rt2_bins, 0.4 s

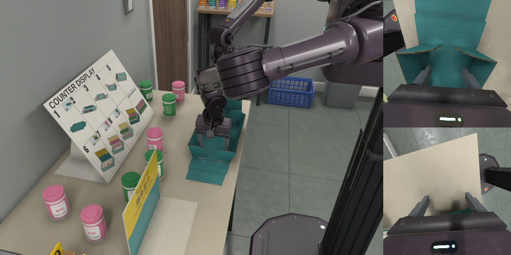R 440 -189 30, -10 2 -99, -98 18 10, 90. L 434 81 22, 0 -17 -99, 100 -2 0, 76. Base. Camera 294 966 712, 20 -80 -57, -97 -24 0

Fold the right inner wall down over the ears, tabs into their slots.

0 127 132 123 124 108 133 46 127 135 173 133 128 128 26 128 128 128
